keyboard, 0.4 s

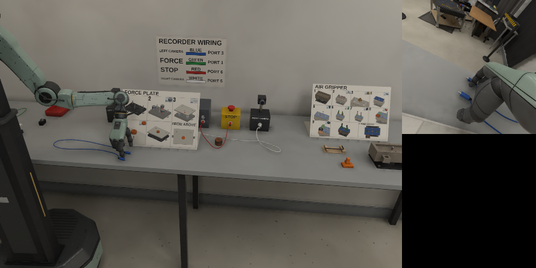R -377 874 1332, 14 98 11, -27 14 -95, 47, tips 20 10 149, 19 101 150, 8 52 89, -13 49 80. Base. Camera 1720, 0 51 86, 100 0 0

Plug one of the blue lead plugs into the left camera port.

> a1 f2 s2 k2 j1
